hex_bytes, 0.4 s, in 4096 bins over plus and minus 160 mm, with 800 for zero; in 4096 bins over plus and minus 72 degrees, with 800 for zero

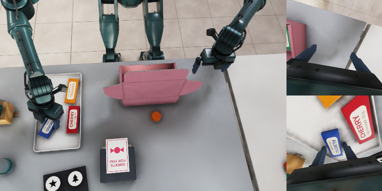R -319 836 227, -13 94 -30, 93 1 -37, 53. L 304 763 439, 0 100 0, 99 0 10, 110. Base. Camera 1635, 5 92 39, 100 -5 0

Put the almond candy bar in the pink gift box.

7FE7FE7FC800800800894800800800800800800000800800800
